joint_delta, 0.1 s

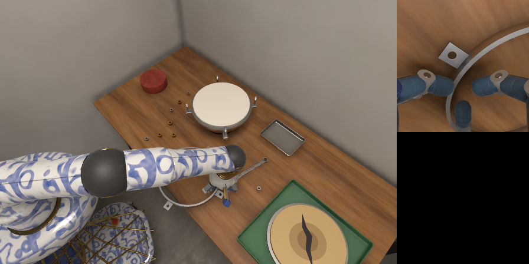R joints 26 69 29 66 -25 59 -132, 606 -77 799, -12 14 -98, -69 70 18, 22, tips 0 -19 132, 16 10 132, -16 10 133. Torso joints 567. Base. Camera 488 -382 1642, 13 54 -83, 94 -34 -7

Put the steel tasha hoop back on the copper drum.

R499505498501498493501501t500500500i501500500m499500500 B500500500
